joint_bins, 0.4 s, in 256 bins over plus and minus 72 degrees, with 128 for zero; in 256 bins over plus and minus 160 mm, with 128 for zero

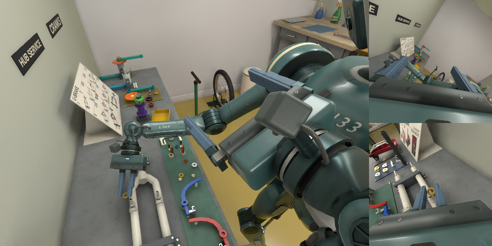R joints 45 9 -18 56 -107 79 -72, 605 -57 945, 13 82 -55, 99 -16 0, 20. L joints 54 14 2 139 -100 90 37, 338 69 1357, 38 -92 -7, -85 -37 38, 110. Torso joints 464. Base. Camera 403 309 1518, -1 -77 -63, -100 6 -5

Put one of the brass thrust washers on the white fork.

123 128 127 128 129 125 124 39 128 128 128 128 128 128 128 255 128 128 128 128
